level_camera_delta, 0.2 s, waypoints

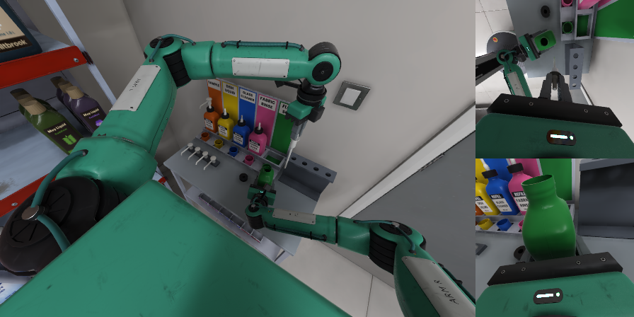R 127 655 418, 29 29 91, 95 0 -30, 62. L 189 355 404, 1 100 1, 77 -1 64, 13. Base. Camera 737, 0 76 65, 100 0 0

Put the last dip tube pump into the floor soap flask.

R499501500500500500495 L452502505500500501496 B500500500
